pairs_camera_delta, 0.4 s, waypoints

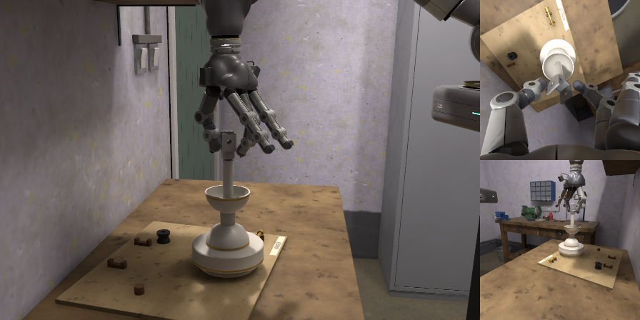R -24 -32 978, 2 98 21, 75 13 -65, 48, tips 0 -37 175, 30 122 159, 0 35 178, -30 125 157. Camera 482, 1 -97 -24

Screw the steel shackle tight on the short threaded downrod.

position x=+1 y=+1 z=+1 rotation rx=+0.2 ry=-41.6 rz=-10.3 grip=+1 thumb thumb_x=+0 thumb_y=+0 thumb_z=+0 index index_x=+0 index_y=+4 index_z=-3 middle middle_x=+0 middle_y=+0 middle_z=+0 ring ring_x=+0 ring_y=+0 ring_z=+0
